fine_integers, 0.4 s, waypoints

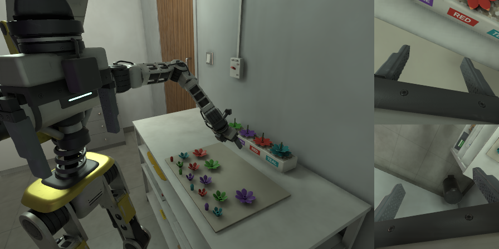R 349 -203 450, 0 0 -100, 0 100 0, 110. L 440 477 98, 31 50 -81, 86 -51 2, 83. Base. Camera 583 -373 583, -37 83 -41, 92 38 -5
34852,-20327,45035,2,-31414,-18,11000,44013,47696,9812,-23750,-13695,-7751,8287,0,0,0

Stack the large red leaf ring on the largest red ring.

34852,-20330,45035,3,-31420,-15,11000,28661,45243,5602,-19692,-18371,-5812,8287,7,-6,-3
